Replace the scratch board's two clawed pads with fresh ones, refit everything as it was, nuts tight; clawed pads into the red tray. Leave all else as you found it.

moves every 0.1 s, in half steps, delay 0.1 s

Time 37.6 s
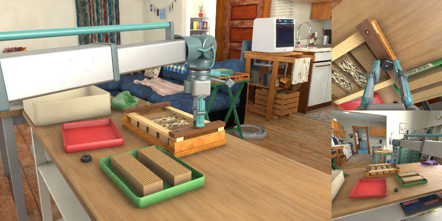C516 R526572467500600500524500403030e509516450

R502500501500364500500
R502500501500364500500
R502500501500364500500
R502500501500366500500
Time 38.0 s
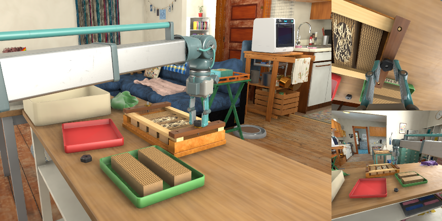C516 R526572467500600500587500451030e509516450

R502500501500366500500
R502500501500364500500
R500500500500364500500
R499500502499364502500
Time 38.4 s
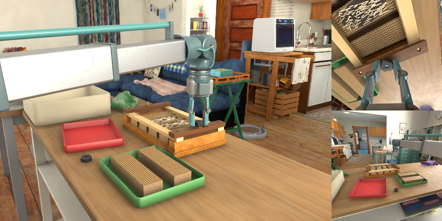C516 R526572467500600500595500530030e508516449

R499500502499366502500
R500500500499364502500
R500500500499364502500
R500500500499364502500
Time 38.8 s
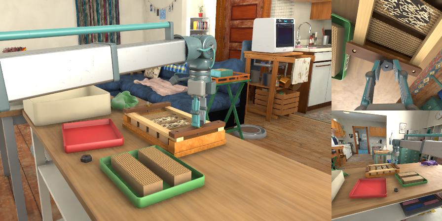C516 R526571467500600500543500590030e508516449

R500500500500368500500
R500500500500388500500
R500500500500412500500
R500500500500448500500
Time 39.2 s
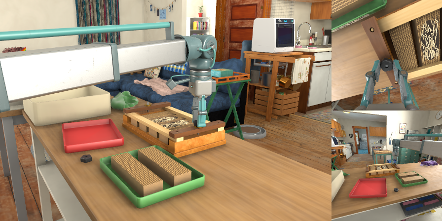C516 R526571467500600500466500594030e509516449

hold
hold
hold
hold
